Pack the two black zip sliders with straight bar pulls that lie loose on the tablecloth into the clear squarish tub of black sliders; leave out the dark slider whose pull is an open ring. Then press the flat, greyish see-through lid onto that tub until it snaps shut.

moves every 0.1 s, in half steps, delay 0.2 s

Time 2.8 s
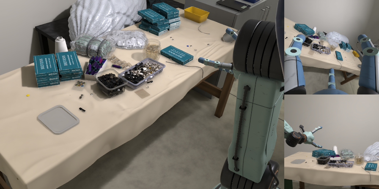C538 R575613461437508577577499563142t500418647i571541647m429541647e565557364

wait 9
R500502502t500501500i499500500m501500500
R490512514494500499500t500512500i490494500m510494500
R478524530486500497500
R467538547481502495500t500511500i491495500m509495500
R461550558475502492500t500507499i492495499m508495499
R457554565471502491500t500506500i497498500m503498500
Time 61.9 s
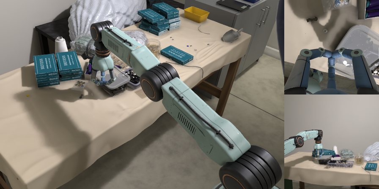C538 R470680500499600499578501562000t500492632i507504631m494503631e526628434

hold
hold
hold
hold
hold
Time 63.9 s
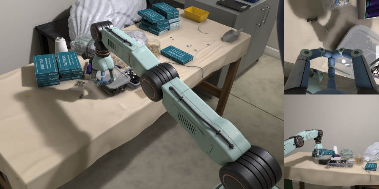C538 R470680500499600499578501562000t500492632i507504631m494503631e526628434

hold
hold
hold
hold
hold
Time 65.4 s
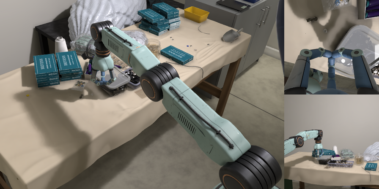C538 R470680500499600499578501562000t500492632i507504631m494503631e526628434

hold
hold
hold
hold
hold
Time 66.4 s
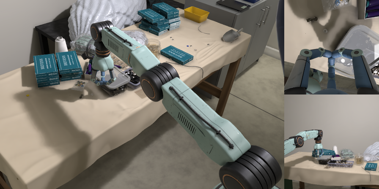C538 R470680500499600499578501562000t500492632i507504631m494503631e526628434

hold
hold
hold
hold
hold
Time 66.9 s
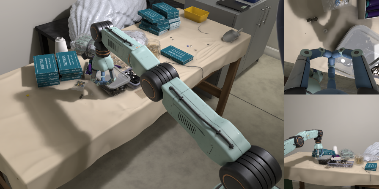C538 R470680500499600499578501562000t500492632i507504631m494503631e526628434

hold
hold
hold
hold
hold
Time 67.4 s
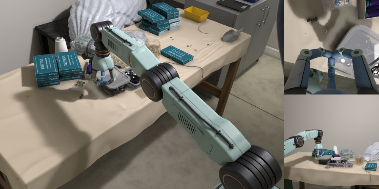C538 R470680500499600499578501562000t500492632i507504631m494503631e526628434

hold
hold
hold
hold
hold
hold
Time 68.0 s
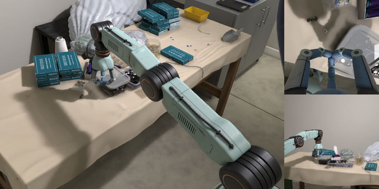C538 R470680500499600499578501562000t500492632i507504631m494503631e526628434

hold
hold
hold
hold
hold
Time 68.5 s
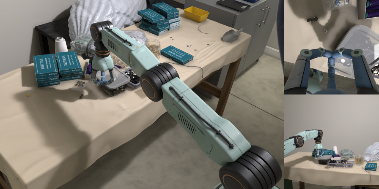C538 R470680500499600499578502562000t500492632i507504631m494503631e526628434

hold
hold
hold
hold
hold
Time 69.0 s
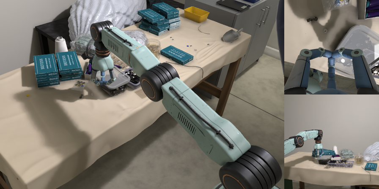C538 R470680500499600499578502562000t500492632i507504631m494503631e526628434

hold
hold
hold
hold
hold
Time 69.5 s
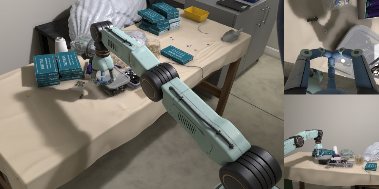C538 R470680500499600499578502562000t500492632i507504631m494503631e526628434

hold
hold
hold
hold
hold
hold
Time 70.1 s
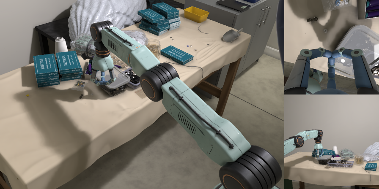C538 R470680500499600499578502562000t500492632i507504631m494503631e526628434

Rm501499500
Ri498499500
hold
hold
hold
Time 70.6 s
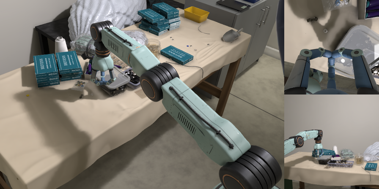C538 R470680500499600499578502562000t500492632i507504631m494503631e526628434

hold
hold
hold
hold
hold
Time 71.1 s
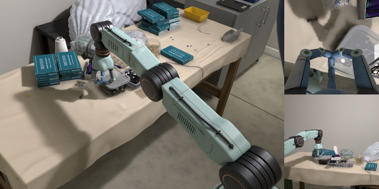C538 R470680500499600499578502562000t500492632i507504631m494503631e526628434

hold
hold
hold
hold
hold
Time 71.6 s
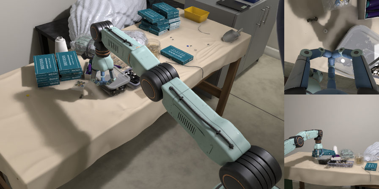C538 R470680500499600499578502562000t500492632i507504631m494503631e526628434

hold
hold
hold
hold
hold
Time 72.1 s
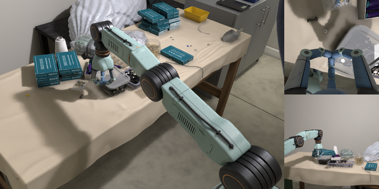C538 R470680500499600499578502562000t500492632i507504631m494503631e526628434

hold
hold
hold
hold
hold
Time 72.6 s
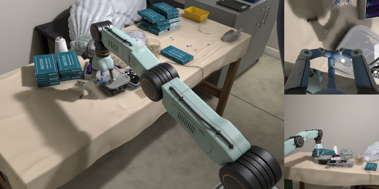C538 R470680500499600499578502562000t500492632i507504631m494503631e526628434

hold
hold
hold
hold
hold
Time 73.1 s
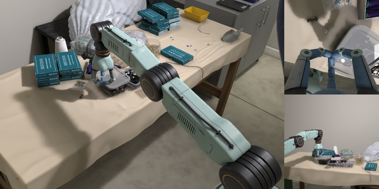C538 R470680500499600499578502562000t500492632i507504631m494503631e526628434

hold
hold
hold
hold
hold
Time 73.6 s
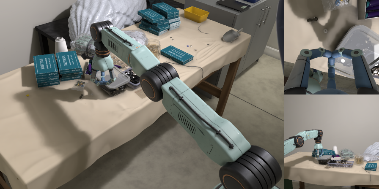C538 R470680500499600499578502562000t500492632i507504631m494503631e526628434

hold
R500504500
R500500500
R500498500i499499499
hold
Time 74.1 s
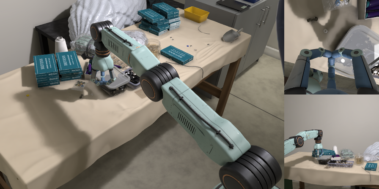C538 R470680500499600499578502562000t500492632i507504632m494503631e526628434

hold
R500500500
Ri498499499
hold
hold
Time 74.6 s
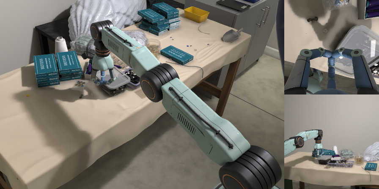C538 R470680500499600499578502562000t500492633i507504632m494503632e526629434

Rm501498499
hold
hold
Ri497499499
hold
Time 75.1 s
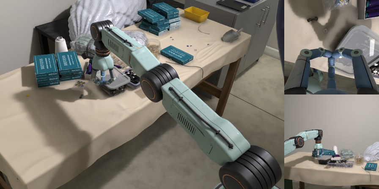C538 R470680500499600499578502562000t500492633i507504632m493503632e526629434

hold
hold
hold
hold
hold
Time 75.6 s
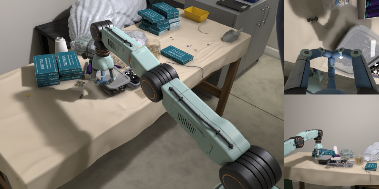C538 R470680500499600499578502562000t500492633i506504632m493503632e526629434

hold
hold
hold
hold
Rm502498499
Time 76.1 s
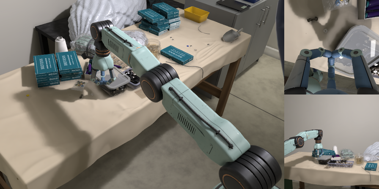C538 R470680500499600499578502562000t500492633i506504632m493503632e526629434

hold
hold
hold
hold
hold
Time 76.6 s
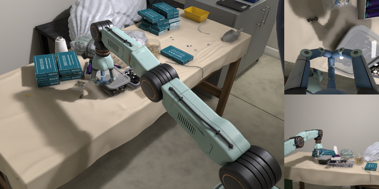C538 R470680500499600499578502562000t500492633i506504632m493503632e526629434

hold
hold
hold
hold
hold
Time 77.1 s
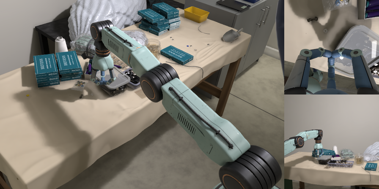C538 R470680500499600499578502562000t500492633i506504632m493503632e526629434

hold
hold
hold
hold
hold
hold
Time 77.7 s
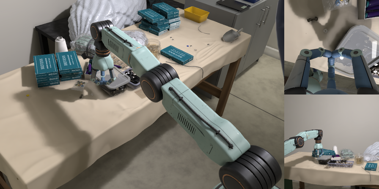C538 R470680500499600499578502562000t500492633i506504632m493503632e526629434

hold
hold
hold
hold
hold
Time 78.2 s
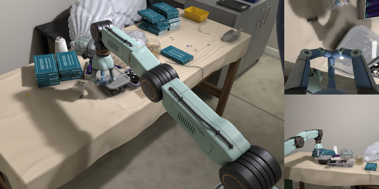C538 R470680500499600499578502562000t500492633i506504632m493503632e526629434

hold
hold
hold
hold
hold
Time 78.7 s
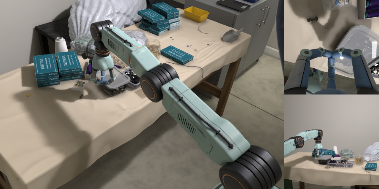C538 R470680500499600499578502562000t500492633i506504632m493503632e526629434

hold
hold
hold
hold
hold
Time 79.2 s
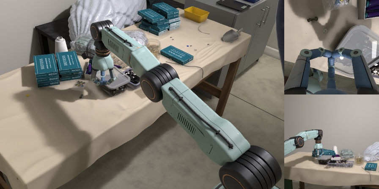C538 R470680500499600499578502562000t500492633i506504632m493503632e526629434

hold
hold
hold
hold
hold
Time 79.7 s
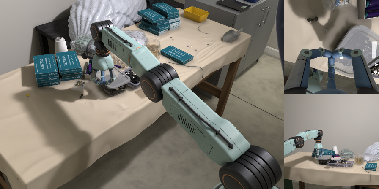C538 R470680500499600499578502562000t500492633i506504632m493503632e526629434

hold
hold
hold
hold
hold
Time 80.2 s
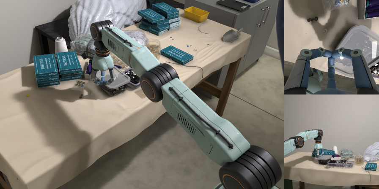C538 R470680500499600499578502562000t500492633i506504632m493503632e526629434

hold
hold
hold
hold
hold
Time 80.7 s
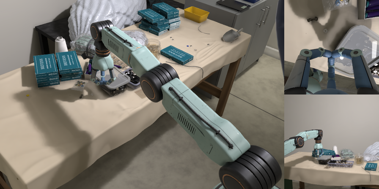C538 R470680500499600499578502562000t500492633i506504632m493503632e526629434

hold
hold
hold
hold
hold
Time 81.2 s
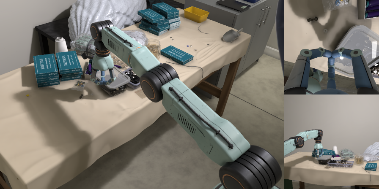C538 R470680500499600499578502562000t500492633i506504632m493503632e526629434

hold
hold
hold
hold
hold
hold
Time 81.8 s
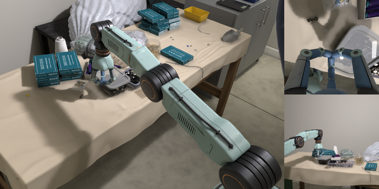C538 R470680500499600499578502562000t500492633i506504632m493503632e526629434

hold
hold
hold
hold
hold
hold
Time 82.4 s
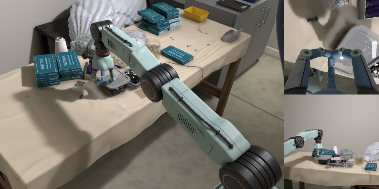C538 R470680500499600499578502562000t500492633i506504632m493503632e526629434

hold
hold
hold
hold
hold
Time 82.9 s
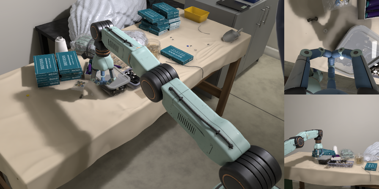C538 R470680500499600499578502562000t500492633i506504632m493503632e526629434

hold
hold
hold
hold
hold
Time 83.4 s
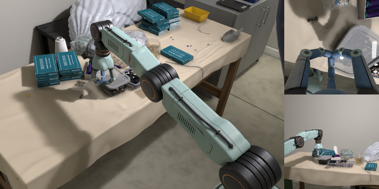C538 R470680500499600499578502562000t500492633i506504632m493503632e526629434

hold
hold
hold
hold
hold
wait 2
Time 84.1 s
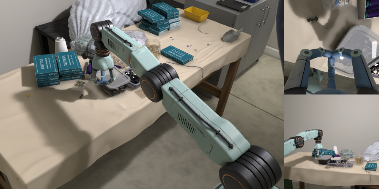C538 R470680500499600499578502562000t500492633i506504632m493503632e526629434

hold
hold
R500496500
R500490500502500500500
R500486500t500497499i502501499m497501500
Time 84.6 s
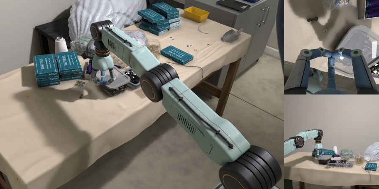C538 R470680500499600499578502562000t500492633i506504632m493503632e526629434

R502482500t500489500i510506500m489506501
R504486507501500502500t500485501i515509500m484509501
R509488513503500503500t500486501i514508501m485508501
R514492518504500501500t500491500m491505500
R520498528504500501500m496503500
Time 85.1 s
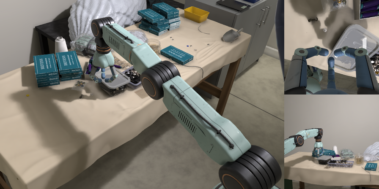C538 R470676501497600501578502562023t500480633i516509632m483508633e526626434

R523502533504500501500
R522500528505500503500m500501500
R520502528505500503500m501501500
R522500528506500501500
R519502530504500501500
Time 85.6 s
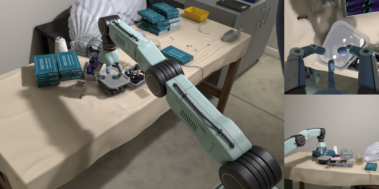C538 R475675508495600505578501562036t500474633i522513633m477513633e529625436

R513500522504500501500
R509502513
hold
R500500500
hold
